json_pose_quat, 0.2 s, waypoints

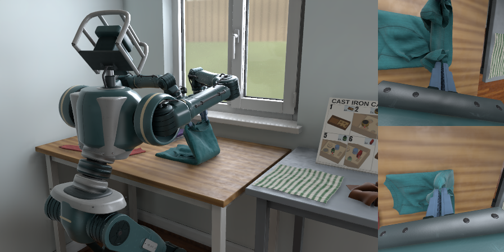R 506 -96 938, 6 -17 -98, 21 -96 18, 4. L 373 -99 939, 28 -33 -90, -18 -94 29, 3. Base. Camera -807 -964 1291, 78 57 -24, 59 -81 -1
{"right": {"position": [0.506, -0.096, 0.938], "rotation": [0.087, 0.990, 0.109, 0.021], "gripper": 0.004}, "left": {"position": [0.373, -0.099, 0.939], "rotation": [0.161, 0.972, -0.067, 0.157], "gripper": 0.003}, "base": [0.000, 0.000, 0.000]}

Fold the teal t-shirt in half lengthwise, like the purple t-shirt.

{"right": {"rotation": [0.086, 0.990, 0.108, 0.022], "gripper": 0.006}, "left": {"position": [0.372, -0.099, 0.939], "rotation": [0.161, 0.972, -0.066, 0.156], "gripper": 0.005}, "base": [-0.001, 0.005, 0.000]}
